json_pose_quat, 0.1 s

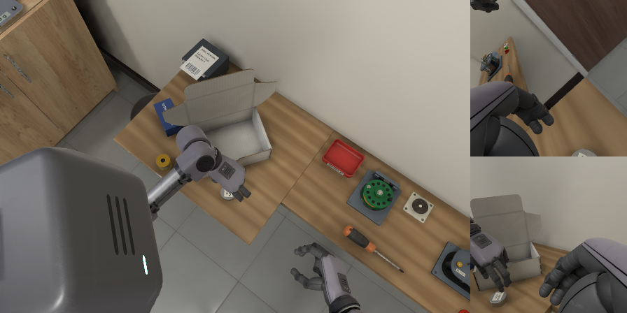R 440 -132 212, -30 61 -74, 81 57 14, 30, tips 15 24 124, 22 69 125, 5 69 125, -11 40 66, -27 38 60. L 442 147 85, 13 4 -99, -28 96 0, 74, tips 15 -2 125, 25 -91 125, 5 -91 125, -11 -40 67, -27 -38 60. Base. Camera 259 -103 1132, 23 28 -93, 80 -60 1
{"right": {"position": [0.440, -0.132, 0.212], "rotation": [0.287, -0.409, -0.837, -0.223], "gripper": 0.030, "thumb": [0.015, 0.024, 0.124], "index": [0.022, 0.069, 0.125], "middle": [0.005, 0.069, 0.125], "ring": [-0.011, 0.040, 0.066], "little": [-0.027, 0.038, 0.060]}, "left": {"position": [0.442, 0.147, 0.085], "rotation": [0.067, -0.140, 0.988, 0.010], "gripper": 0.074, "thumb": [0.015, -0.002, 0.125], "index": [0.025, -0.091, 0.125], "middle": [0.005, -0.091, 0.125], "ring": [-0.011, -0.040, 0.067], "little": [-0.027, -0.038, 0.060]}, "base": [0.000, 0.000, 0.000]}

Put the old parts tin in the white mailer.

{"right": {"gripper": 0.029, "thumb": [0.015, 0.025, 0.124], "ring": [-0.011, 0.040, 0.065], "little": [-0.027, 0.038, 0.059]}, "left": {"position": [0.441, 0.148, 0.055], "rotation": [0.067, -0.138, 0.988, 0.010], "gripper": 0.070, "thumb": [0.015, -0.005, 0.125], "index": [0.024, -0.087, 0.125], "middle": [0.005, -0.088, 0.125], "ring": [-0.011, -0.040, 0.066]}}
